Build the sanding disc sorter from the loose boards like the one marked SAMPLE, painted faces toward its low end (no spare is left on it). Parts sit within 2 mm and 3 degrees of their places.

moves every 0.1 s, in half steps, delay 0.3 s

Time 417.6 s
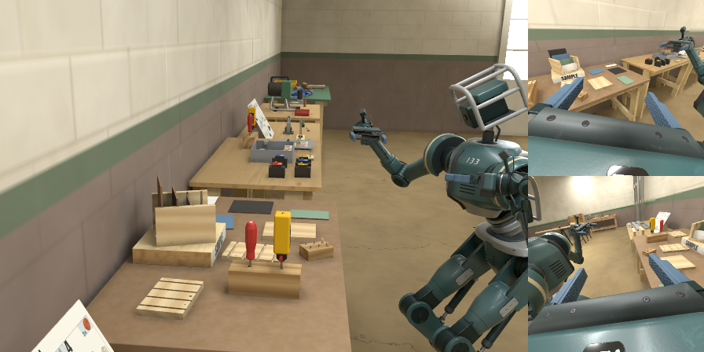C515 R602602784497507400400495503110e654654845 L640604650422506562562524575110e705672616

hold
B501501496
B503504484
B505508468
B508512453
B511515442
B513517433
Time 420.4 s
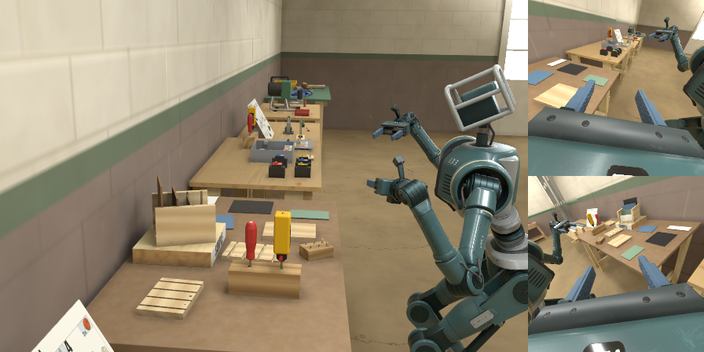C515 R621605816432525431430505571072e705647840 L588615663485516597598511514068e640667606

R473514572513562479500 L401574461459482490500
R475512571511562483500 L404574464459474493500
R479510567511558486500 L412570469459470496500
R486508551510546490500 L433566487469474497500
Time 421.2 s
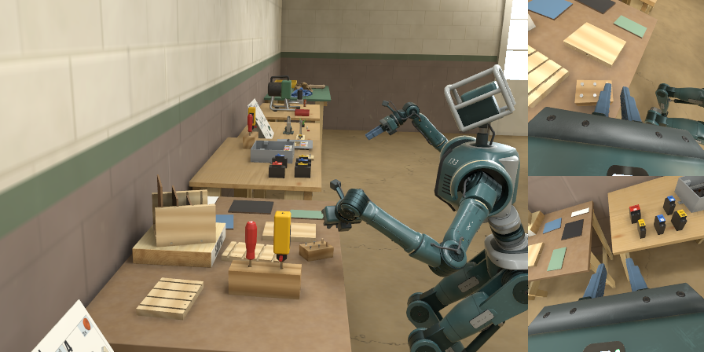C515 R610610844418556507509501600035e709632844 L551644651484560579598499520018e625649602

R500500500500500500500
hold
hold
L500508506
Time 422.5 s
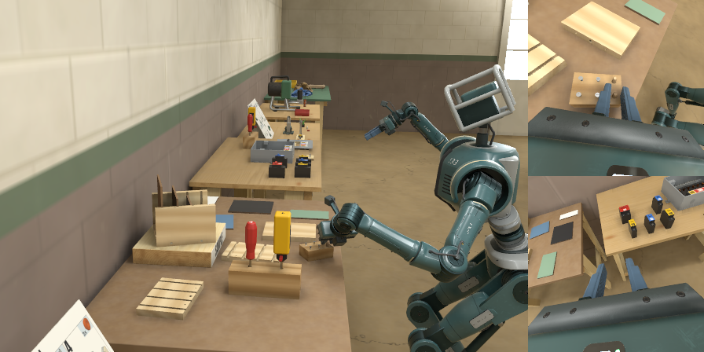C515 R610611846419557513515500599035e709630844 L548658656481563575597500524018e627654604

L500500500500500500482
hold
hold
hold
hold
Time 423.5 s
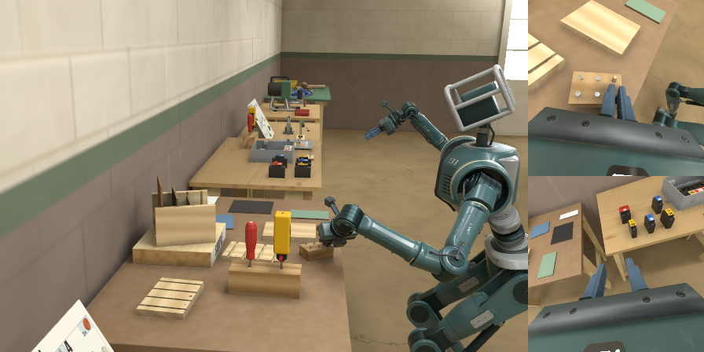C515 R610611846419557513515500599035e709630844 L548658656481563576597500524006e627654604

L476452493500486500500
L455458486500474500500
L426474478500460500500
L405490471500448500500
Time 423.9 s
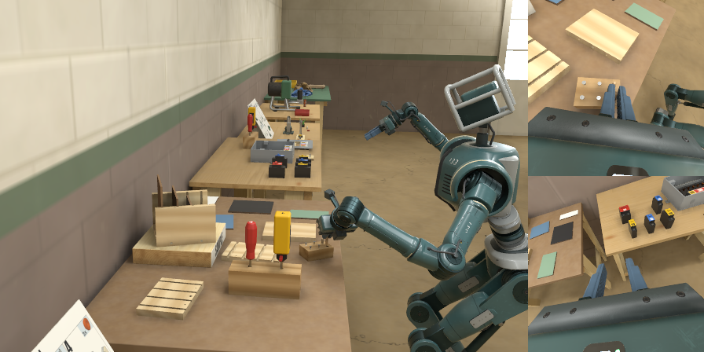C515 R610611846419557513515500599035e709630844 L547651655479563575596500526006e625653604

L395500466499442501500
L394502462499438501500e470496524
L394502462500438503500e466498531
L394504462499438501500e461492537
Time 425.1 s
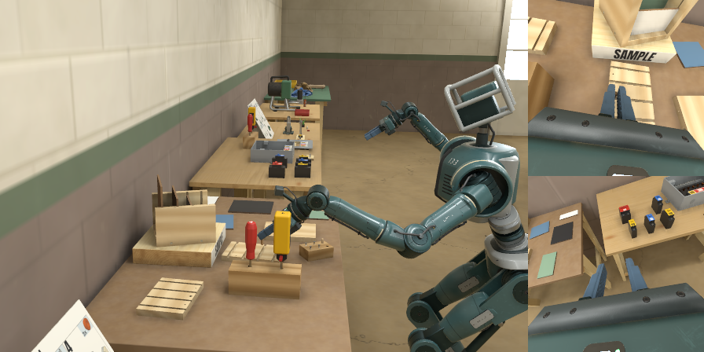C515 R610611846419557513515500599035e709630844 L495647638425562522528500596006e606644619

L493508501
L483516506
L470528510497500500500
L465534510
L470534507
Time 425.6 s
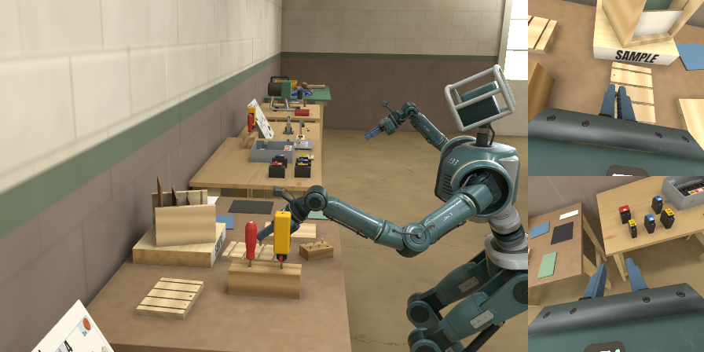C515 R610611846419557513515500599035e709630844 L494648638425562522527499596006e605643620

L482530504
L492520503
L497512500
L500506500
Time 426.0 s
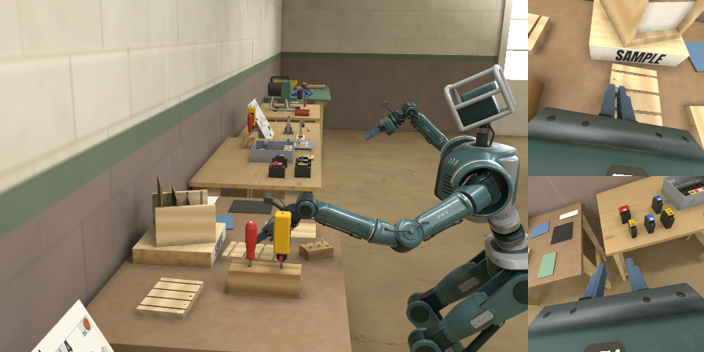C515 R610611846419557513515500599035e709630844 L488655640425563521527501596006e601642626

hold
hold
hold
L500502500
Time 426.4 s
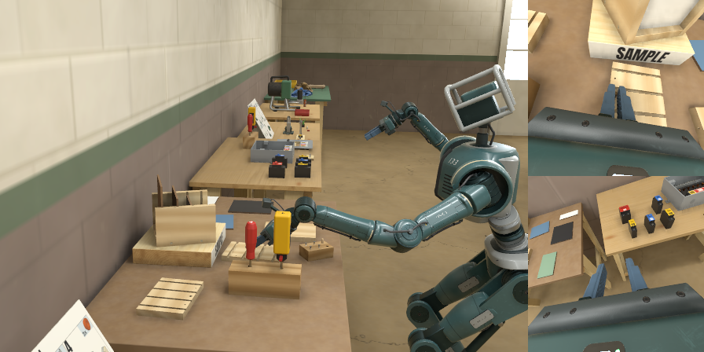C515 R610611846419557513515500599035e709630844 L487657641425562521527501596006e601643627

L501504499
L501506499
L500508500
L500512500
L500514500
L500516500
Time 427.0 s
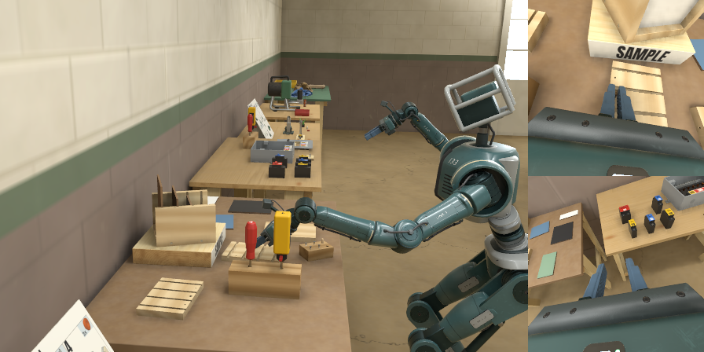C515 R610611846419557513515500599035e709630844 L487658641425562521527501596006e601643627

L500520500
L500522500
L500526500
L500530500
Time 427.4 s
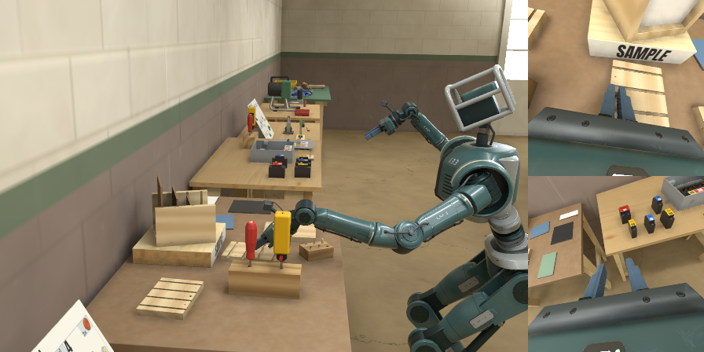C515 R610611846419557513515500599035e709630844 L487659641424562521527500596006e602644627

L500532500
L500536500
L499504499500500497500
hold
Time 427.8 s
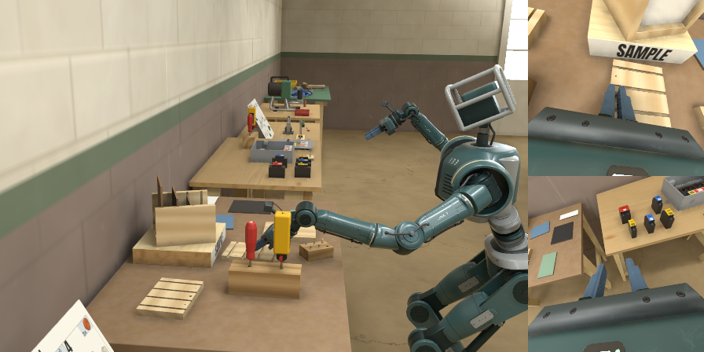C515 R610611846419557513515500599035e709630844 L487660641423561521527501596006e602645626

hold
L500502500499500499500
hold
hold
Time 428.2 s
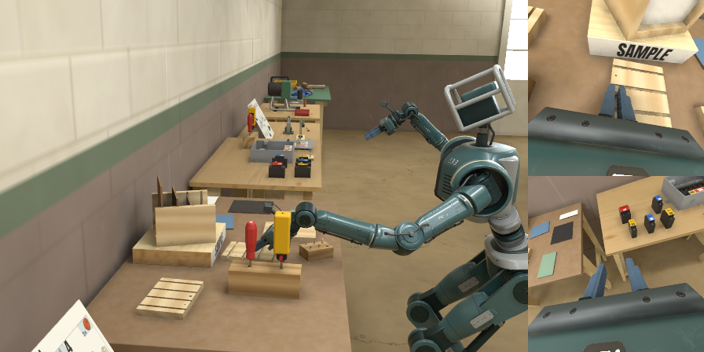C515 R610611846419557513515500599035e709630844 L487660640424561521527500596006e602644626

L501498501497500497500
L503494500
L501480501
L500466500
L500452500
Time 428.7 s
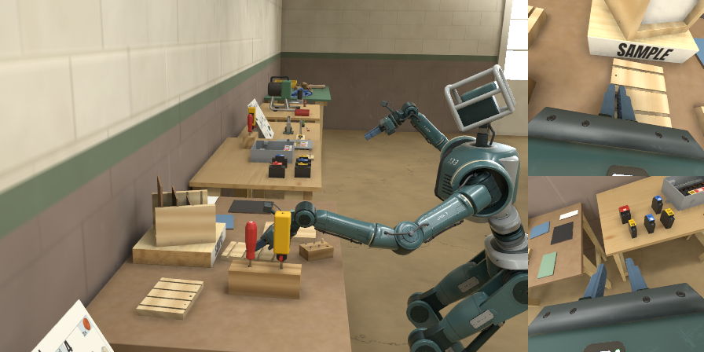C515 R610611846419557513515500599035e709630844 L487660641424562521527501596006e602644627

L500448500503500500500
L500456500
L500470500
L500486500501500501500
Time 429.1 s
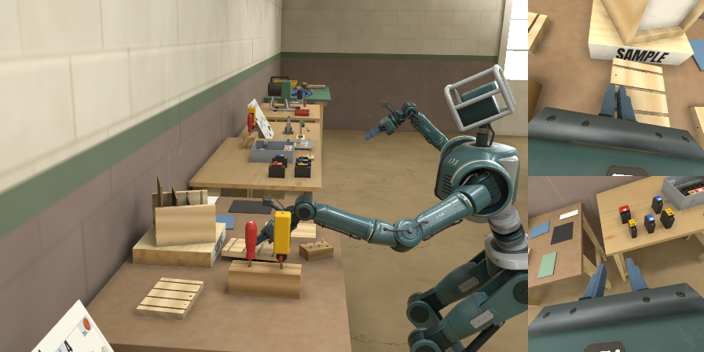C515 R610611846419557513515500599035e709630844 L487655641425563520527502596006e601641626

hold
hold
hold
L508492494
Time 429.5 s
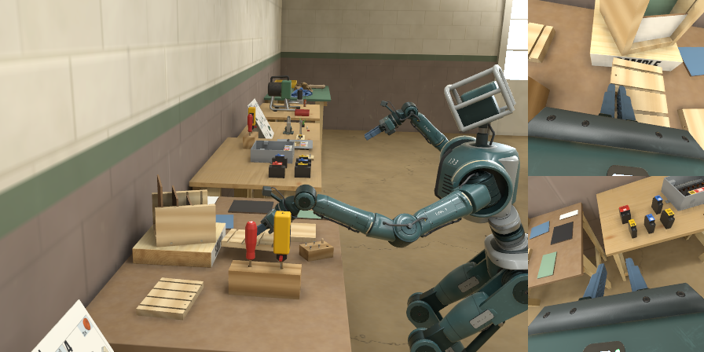C515 R610611846419557513515500599035e709630844 L487648640425563521527501596006e600638626

L521486484503498500500
L541478470503496500500
L559478457500496500500
L573482446500496500500
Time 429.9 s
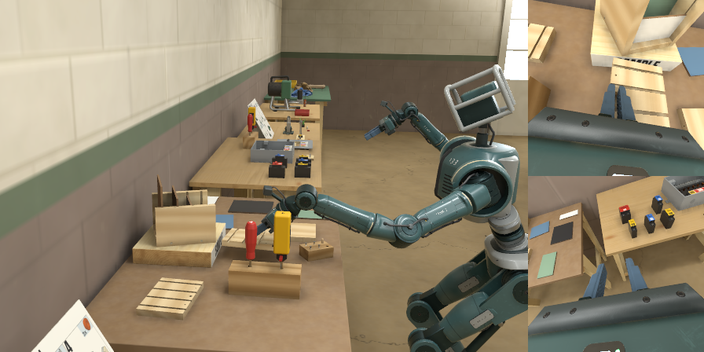C515 R610611846419557513515500599035e709630844 L488647640425562521527501596006e600639626

L578490442500494500500e562522435
L579496440500494500500
L580498442503494500500
L579506440503494500500
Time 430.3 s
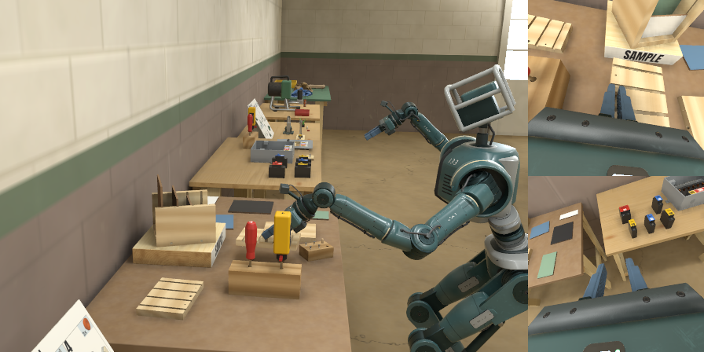C515 R610611846419557512515500599035e709630844 L501644630424562518524501597006e609642614

L575516445501494501500
L562532455e578506456
L547544467501498501500e562510472
L525550480e544516487
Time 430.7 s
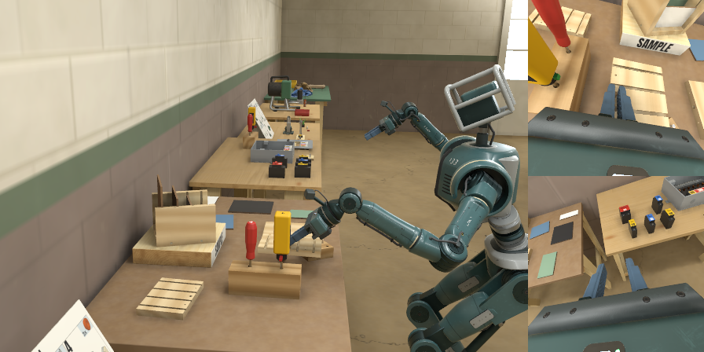C515 R610611846419557512515500599035e709630844 L517645617423562515519500598006e624644600

L513548490
L504544499
L501534499
L500520500
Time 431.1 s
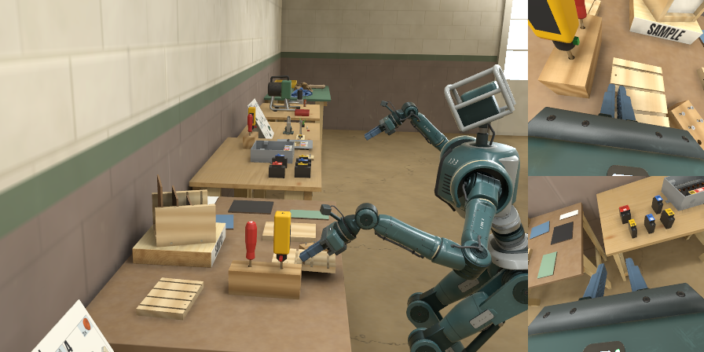C515 R610610846419557513515500599035e709630844 L526654611422561514518500598006e638646593

L500512500
hold
hold
hold
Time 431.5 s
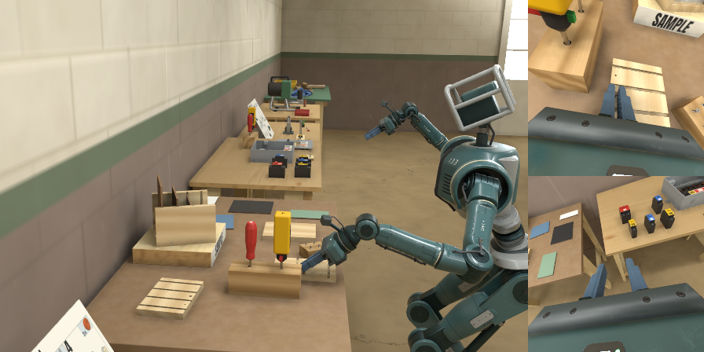C515 R610611846419557513515500599035e709630844 L526660611422561514518500598006e640649593

L500502500497500500520
hold
hold
hold
hold
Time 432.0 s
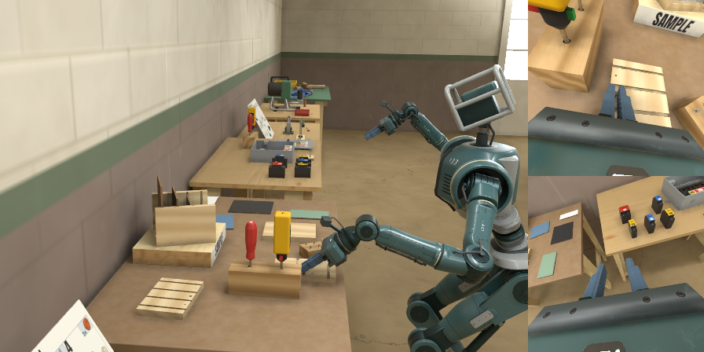C515 R610611846419557513515500599035e709630844 L526661611422561514518500598009e640649594

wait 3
L500494500
L500486500
L506464500
L513438499
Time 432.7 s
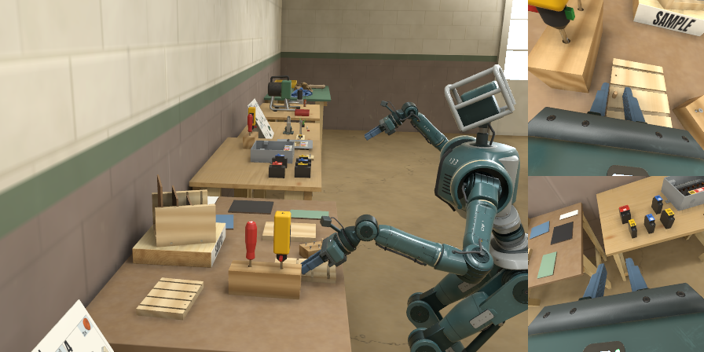C515 R610611846419557513515500599035e709630844 L526661611422561514518500598026e640649594

L523416497499500499500
L535404496
L538410496500500500500e510468484
L533430496
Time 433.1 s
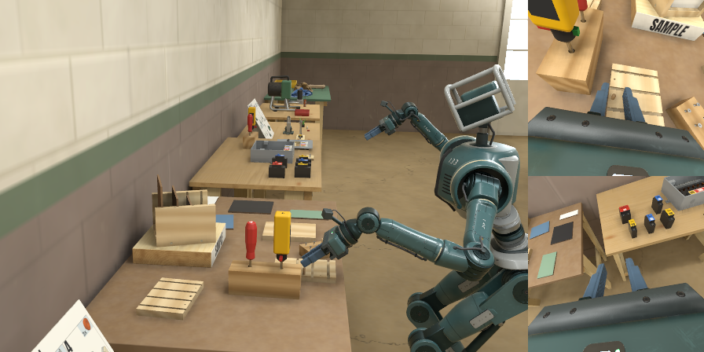C515 R610611846419557513515500599035e709630844 L527653611422561514518501598026e640646592

L520458497
L510480499
hold
hold
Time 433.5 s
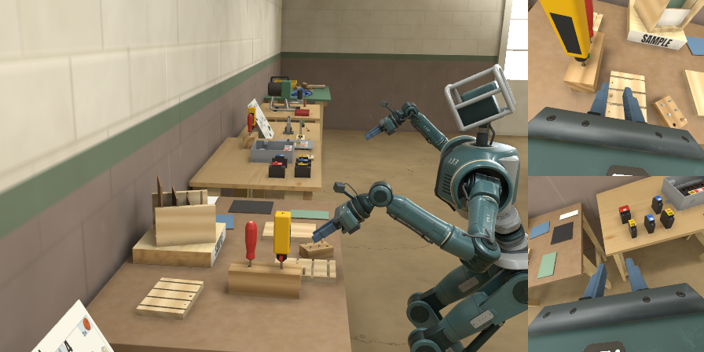C515 R610611846419557513515500599035e709630844 L534636609422562513517501598026e641639589

hold
R500496500 L500498500
R500486500e500488500 L500488500e500486500
R500472500e500472500 L500472500e500470500
R500460500e500460500 L500458500e500458500
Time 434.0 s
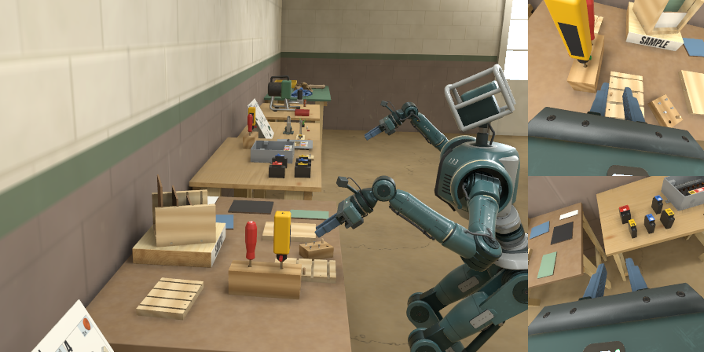C515 R610611846419557513515500599035e709630844 L536633609422562513518501598026e641638588

R500450500e499450501 L500450500e499450499
R500446500e499448501 L500446500e499448499
R500450500e499452501 L500450500e499450499
R500456500e500456500 L500456500e500456500
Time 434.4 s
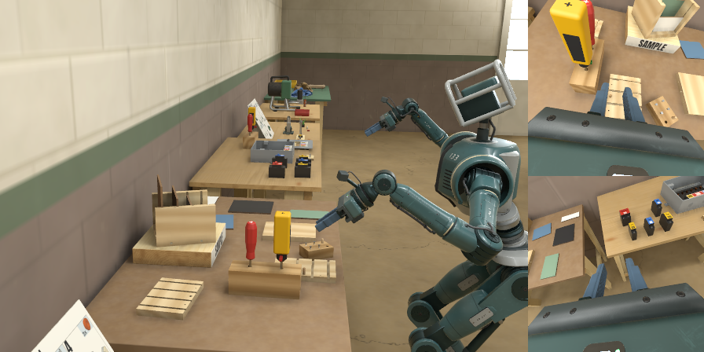C515 R610605846419557513515500599035e709625844 L536628609422562513518501598026e641632588

R500456500e500456500 L500456500e500456500
R500460500e500458500 L500460500e500458500
R500458500e500458500 L499458501e500458500
R500458500e500458500 L500460500e500460500
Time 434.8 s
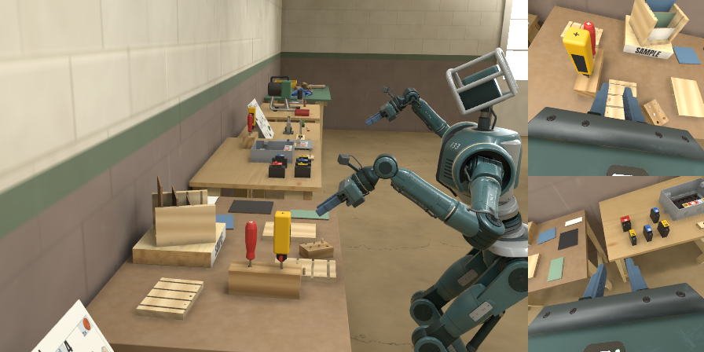C515 R610594846419557513515500599035e709614845 L536617609422562513518501598026e641621588

R500460500e500460500 L500458500e500460500
R500464500e501464499 L500464500e500462500
R500472500e503470497 L500470500e501468501
R500486500e503482497 L500486500e503484503
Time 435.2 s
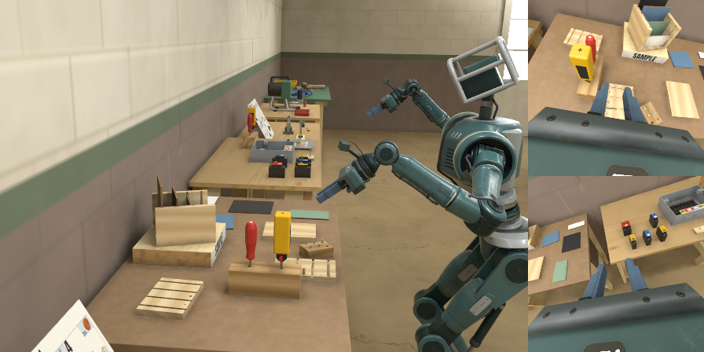C515 R610585846419557513515500599035e709605845 L536608609422562513518501598026e641612588

R500496500
hold
hold
hold
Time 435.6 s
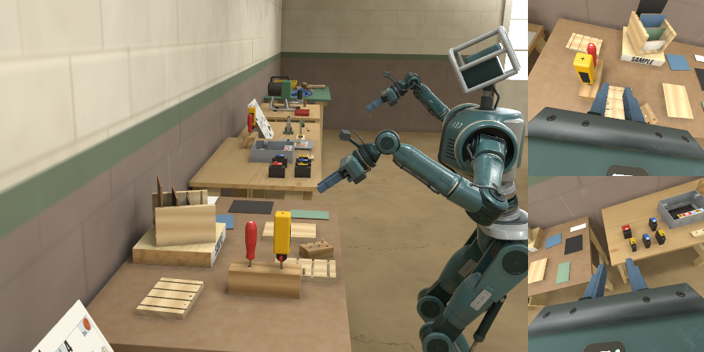C515 R610579846419557513515500599035e709599844 L536602609422562513518501598026e642606588

hold
B500501500
B501503500
B502506499
B502509498
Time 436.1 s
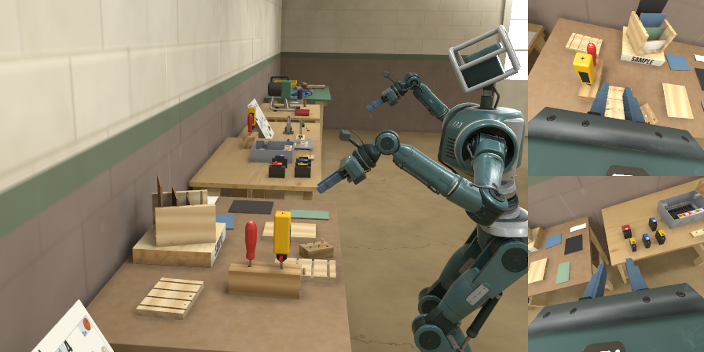C515 R610579846419557513515500599035e709599844 L536602609422562513518501598026e642606588

B503511498
B503514498
B504517498
B505519497
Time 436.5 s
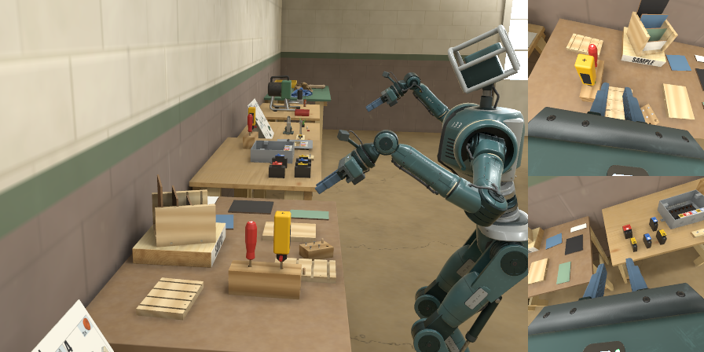C515 R609579844419557513515500599035e708599842 L534602608422562513518501598026e640606586

B506521497
B506524496
B507526496
B507529496
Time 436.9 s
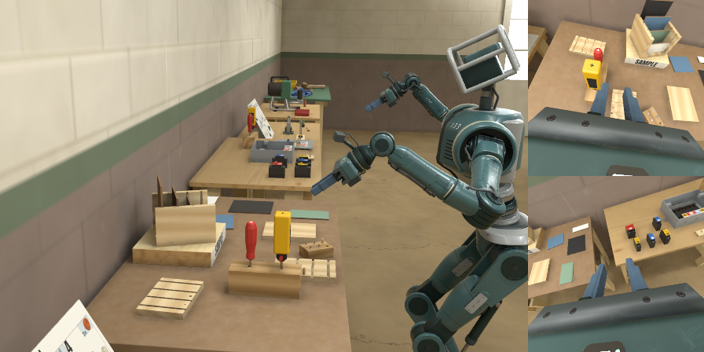C515 R607579839419557513516500599035e706599836 L531602602422562514518501598026e636606580

B508530495
B508532495
B509533495
B509536495
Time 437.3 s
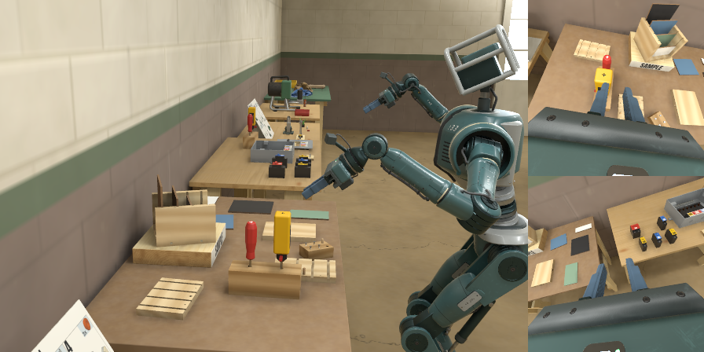C515 R603579830419557514517500599035e702599825 L524602594423562515520501598026e629606571

B509537494
B509537494
B510538494
B511539494
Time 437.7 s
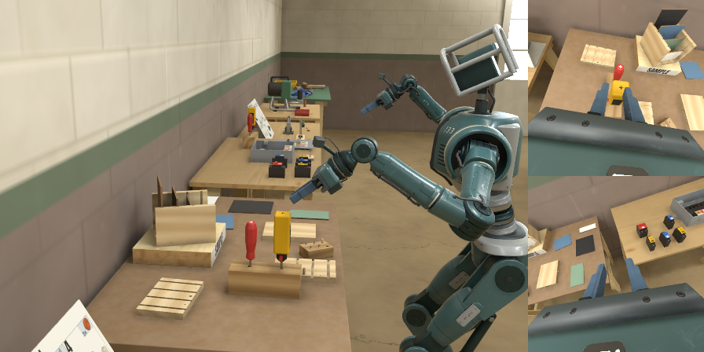C515 R598579818419557515519500598035e697599812 L516602584423562516521501598026e621606559

B511541494
B510541494
B510541494
B511540494
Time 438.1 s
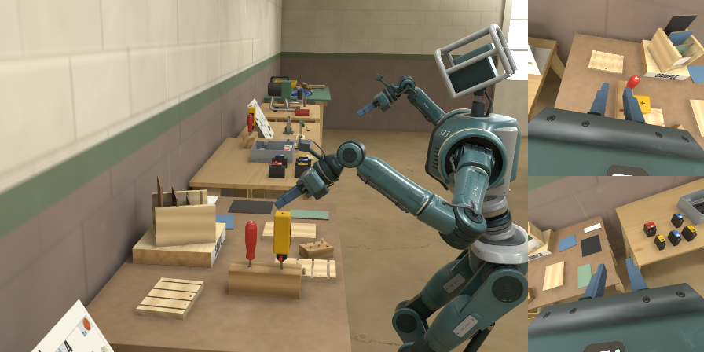C515 R592579805420557517521500598035e691599797 L506602572423562517523501597026e610606545

B511540494
B510540494
B510540494
B510539494
